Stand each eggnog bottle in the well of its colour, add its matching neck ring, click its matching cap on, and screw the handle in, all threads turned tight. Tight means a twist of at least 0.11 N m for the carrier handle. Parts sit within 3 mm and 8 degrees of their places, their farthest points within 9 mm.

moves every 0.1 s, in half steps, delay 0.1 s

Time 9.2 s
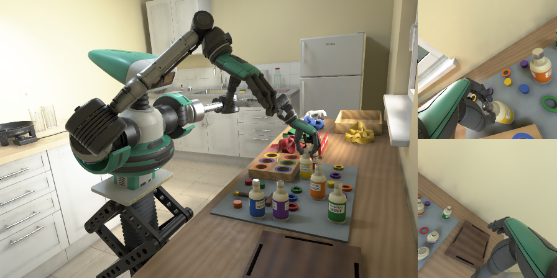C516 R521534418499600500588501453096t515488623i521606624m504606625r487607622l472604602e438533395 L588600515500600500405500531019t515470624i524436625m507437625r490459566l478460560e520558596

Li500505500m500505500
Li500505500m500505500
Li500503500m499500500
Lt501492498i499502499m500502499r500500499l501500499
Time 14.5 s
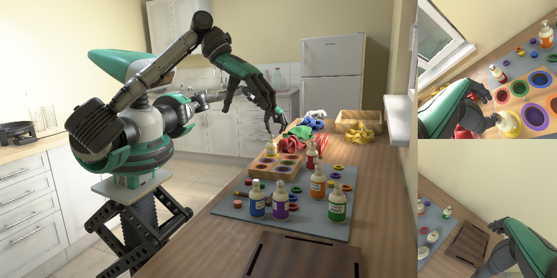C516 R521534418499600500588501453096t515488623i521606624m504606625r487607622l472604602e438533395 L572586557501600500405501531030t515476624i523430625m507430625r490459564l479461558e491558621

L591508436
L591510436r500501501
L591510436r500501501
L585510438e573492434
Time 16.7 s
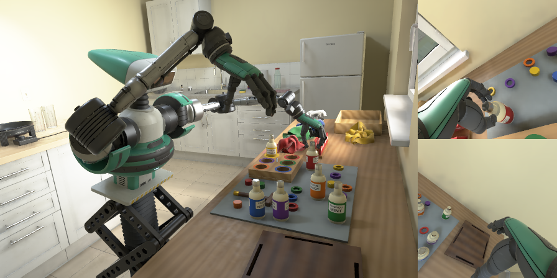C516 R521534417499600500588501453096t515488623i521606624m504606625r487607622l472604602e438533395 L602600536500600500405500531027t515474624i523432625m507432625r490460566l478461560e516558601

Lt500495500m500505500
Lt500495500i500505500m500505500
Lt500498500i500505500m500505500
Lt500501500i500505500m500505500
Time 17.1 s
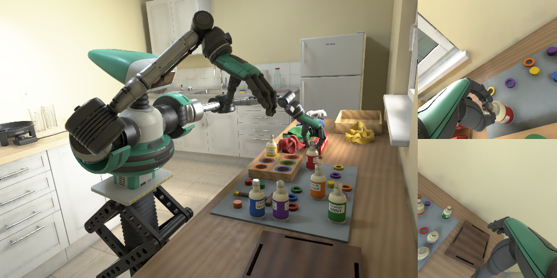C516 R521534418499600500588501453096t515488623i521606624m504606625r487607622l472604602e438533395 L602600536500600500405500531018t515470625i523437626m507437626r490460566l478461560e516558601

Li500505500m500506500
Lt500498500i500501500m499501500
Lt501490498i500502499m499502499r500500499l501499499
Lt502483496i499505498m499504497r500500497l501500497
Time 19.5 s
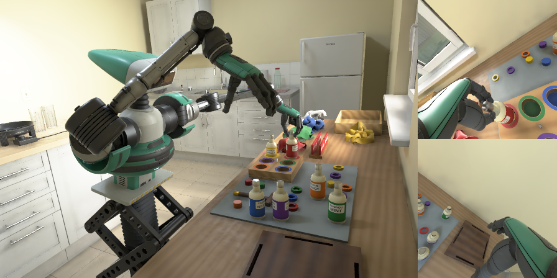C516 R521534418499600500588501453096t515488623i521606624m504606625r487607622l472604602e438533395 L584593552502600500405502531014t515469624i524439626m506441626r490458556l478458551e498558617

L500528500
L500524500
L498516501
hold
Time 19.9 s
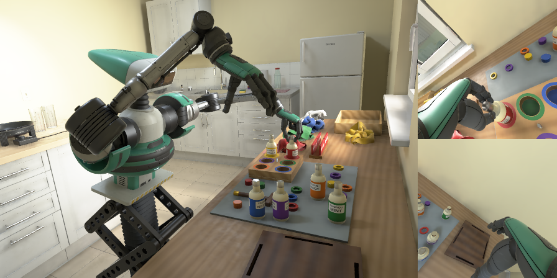C516 R521534417499600500588501453096t515488623i521606624m504606625r487607622l472604602e438533395 L584597552503600500405503531014t515469624i524439626m506441626r490458556l478458551e498558617

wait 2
Lt500487496i499508497m500506497r500499500
Lt500496499i500503499m500502499
Lt500501500i500499500m500499500r500501500
Lt500501500i499498500m500499500r500501500
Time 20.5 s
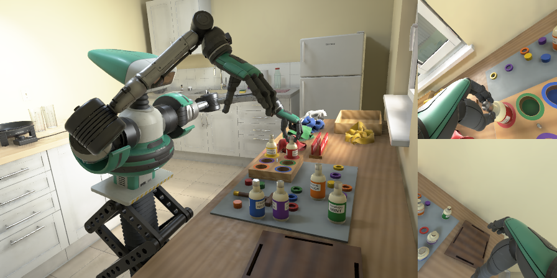C516 R521534417499600500588501453096t515488623i521606624m504606625r487607622l472604602e438533395 L584597552503600500405503531016t515470625i524439626m506440626r490457556l478458551e498558617

L500502500t500502500i499498500m500498500
Lt500502500i500498500m500498500
Lt500505500i500494500m500493500r500500501l500501501
L497492499t500506500i500494500m500491500r500502503l500501503
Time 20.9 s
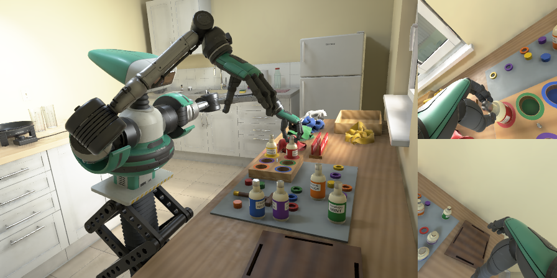C516 R521534417499600500588501453096t515488623i521606624m504606625r487607622l472604602e438533395 L584597552502600500405502531022t515473625i524435626m506437626r490458556l478459551e498558617

L497470497t500503500m500494500r500501506l500501503
L496450487l501501506
L486440458500504500500r500500503l500500504
L474444427500508500500r500500502l500500502
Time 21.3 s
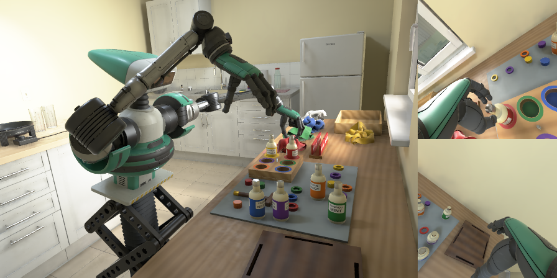C516 R521534418499600500588501453096t515488623i521606624m504606625r487607622l472604602e438533395 L583589548502600500405502532030t515476625i523431626m507431626r490460562l478460556e500558616

L465464400500510500500r500500502l500500502
L461488389501510502500r500500502
L460504385501510502500r500500502e553488457
L460506385501512502500r500500502
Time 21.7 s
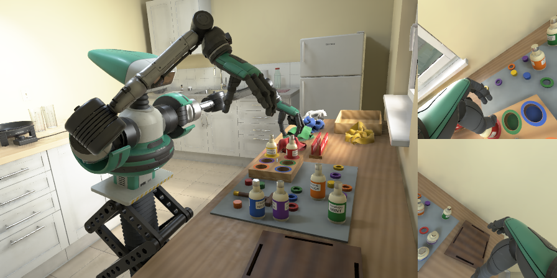C516 R521534417499600500588501453096t515488623i521606624m504606625r487607622l472604602e438533395 L575585524502600500408501539030t515476625i523431626m507431626r490460565l478460558e510557608

L461502387500512500500l501501501
L458506385500512500500
L460504385498510501500
L460504385499510503500e550488427
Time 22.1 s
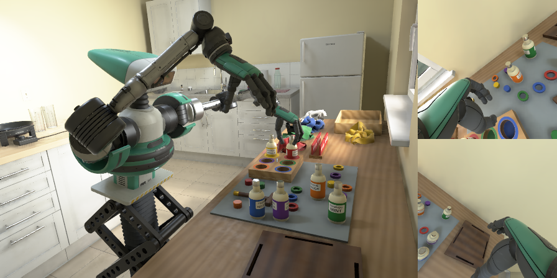C516 R521534418499600500588501453096t515488623i521606624m504606625r487607622l472604602e438533395 L568586504502600500411501546030t515476625i523431626m507431626r490460566l479461559e520555596

L461504387501510502500e546484422
L459502387500512500500
L459502387500510500500
L459504387498510501500
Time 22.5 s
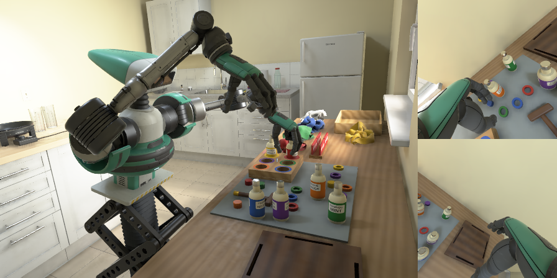C516 R521534418499600500588501453096t515488623i521606624m504606625r487607622l472604602e438533395 L558587478501600501415500553030t515476625i523431626m507431626r490460566l479461559e529552578

L461504387498510501500e525492403
L461504387498512501500e517490400
L460504385500512500500e511490398
L460506391500510500500e504494402
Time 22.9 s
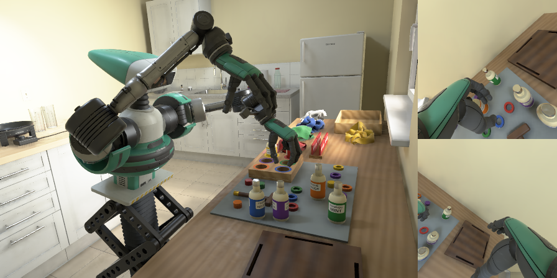C516 R521534417499600500588501453096t515488623i521606624m504606625r487607622l472604602e438533395 L552588458500600500419500559030t515476625i523431626m507431626r490460566l479461559e533551558

L468514416500508500500
L479522444
L491518473497502499500
hold
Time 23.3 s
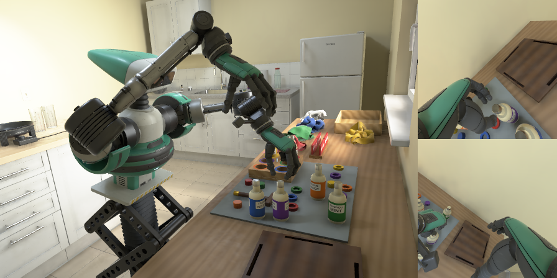C516 R521534417499600500588501453096t515488623i521606624m504606625r487607622l472604602e438533395 L547591445500600501421499562030t515476625i523431626m507431626r490460566l479461559e533552546

hold
hold
hold
L500516500
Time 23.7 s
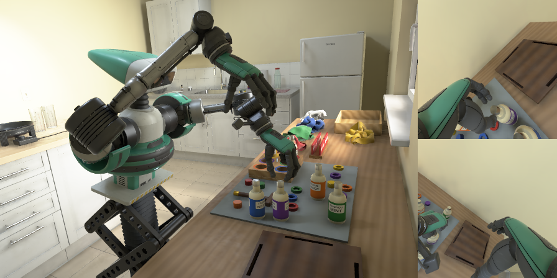C516 R521534417499600500588501453096t515488623i521606624m504606625r487607622l472604602e438533395 L547591445500600500421500562030t515476625i523431626m507431626r490460566l479461559e533552546

L500532500
L501544502
L501540502
L501526502
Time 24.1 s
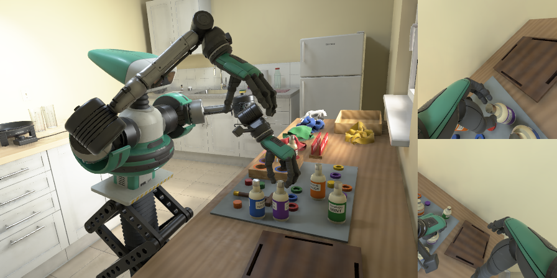C516 R521534417499600500588501453096t515488623i521606624m504606625r487607622l472604602e438533395 L547599445500600500421500562030t515476625i523431626m507431626r490460566l479461559e533555546

hold
hold
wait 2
Lt500496500i500504500m500504500
Lt500494500i500506500m500506500
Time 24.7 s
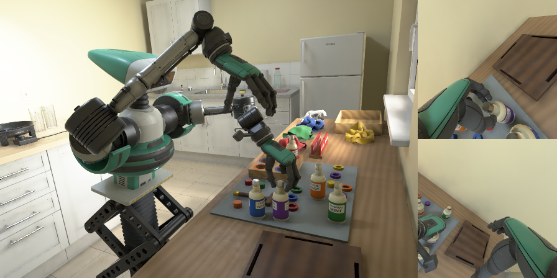C516 R521534417499600500588501453096t515488623i521606624m504606625r487607622l472604602e438533395 L547600445500600500421500562027t515474625i523432626m507433626r490460566l479461559e533556547

Lt500494500i500506500m500506500
Lt500495500i500506500m500506500
Lt500500499i500506500m500506500
Lt500501500i500507500m500506500
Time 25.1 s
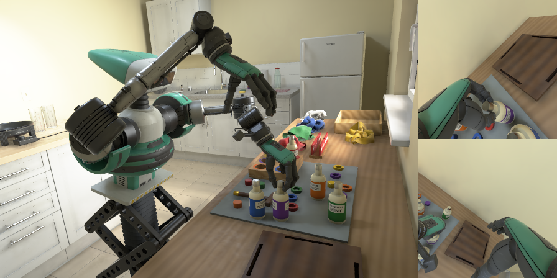C516 R521534417499600500588501453096t515488623i521606624m504606625r487607622l472604602e438533395 L547600445500600500421500562017t515472625i524439626m507440626r490460566l479461559e533556547

Li500501499m500507499
Lt501494499i500503499m500502499
Lt502485497i499504498m499503498r500500498l500500498
Lt501483495i499506498m499503497r500500497
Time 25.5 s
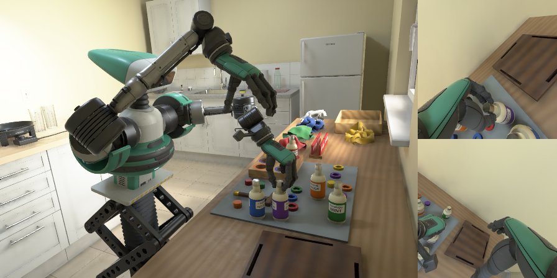C516 R521534417499600500588501453096t515488623i521606624m504606625r487607622l472604602e438533395 L547600445500600500421500562015t515471625i524440626m506441626r490460565l479461558e533556547

L498496501t501486496i499507498m499505497l501500497
L500476506t501486496i499509497m500507497r500500497
L502452518r500500497l501499497e500476519
L505442553500498500500t502486496i498510497m500508497e500472546
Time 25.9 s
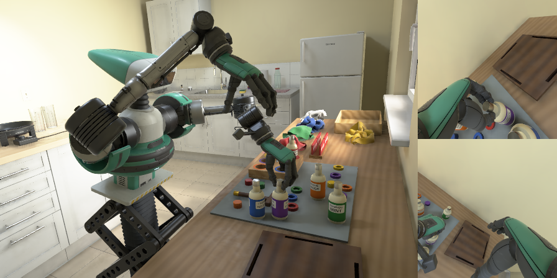C516 R521534417499600500588501453096t515488623i521606624m504606625r487607622l472604602e438533395 L547596447500600500421500562014t515470624i525440626m506441625r490460562l479461556e533554548

L507452590500496500500t502484495r500500497l500500498e499482580
L508466615501494502500t502482494i497511496m500509496l500500498e495494605
L511476623500494500500r500499497l500500498e486500616
L510484625501494502500l500499498e476502613
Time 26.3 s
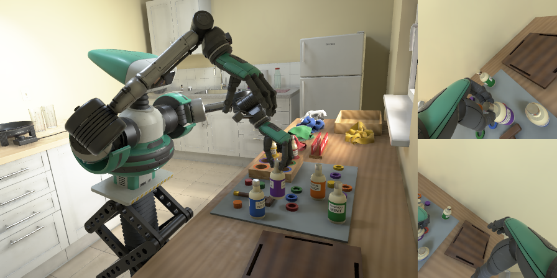C516 R521534418499600500588501453096t515488623i521606624m504606625r487607622l472604602e438533395 L549589467500600499419501559014t515470624i524441626m507442625r491460559l479460553e532552567

L511486623501494502500m499508496e467506616
L509484623501494502500r499499498l500499499e458506609
L509486623502494499500e448506610
L510484625502494499500
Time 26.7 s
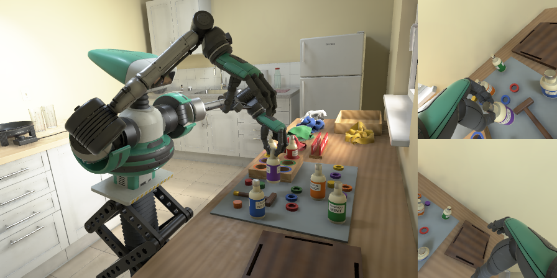C516 R521534417499600500588501453096t515488623i521606624m504606625r487607622l472604602e438533395 L551586495500600499416501555014t515470624i524441626m506442625r490458556l479459551e524553590

L512484625500494500500
L512484625501494502500r500498499l500499499
L511486623501494502500
L509484623503494501500
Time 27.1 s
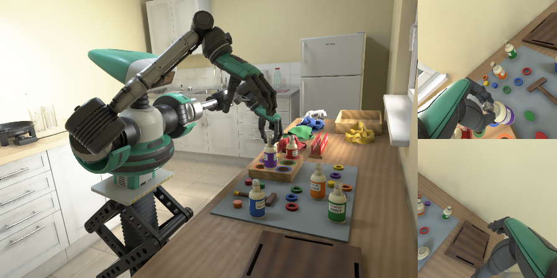C516 R521534418499600500588501453096t515488623i521606624m504606625r487607622l472604602e438533395 L554583519500600499414500551014t515470624i524441626m506442625r490457556l478458550e508556609

L511484623502494499500
L510488621502494499500
L510498613500494500500e414520547
L506518582
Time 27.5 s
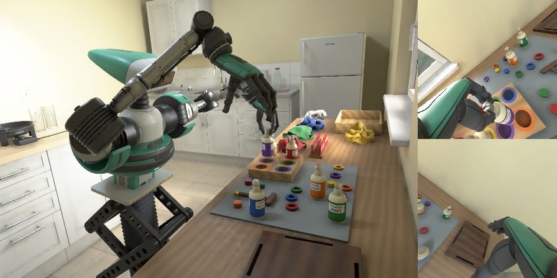C516 R521534418499600500588501453096t515488623i521606624m504606625r487607622l472604602e438533395 L555582540500600500412500548014t515470624i524441626m506442625r490457555l478458550e490558621

L502534546
L501530516
L501512504
hold
